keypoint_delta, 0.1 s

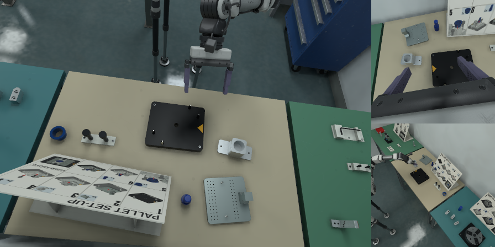R 124 535 366, 1 76 -65, -100 0 -2, 110. Base. Camera 777, 10 90 42, 99 -11 0

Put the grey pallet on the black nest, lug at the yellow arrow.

R514505486516495508519494481
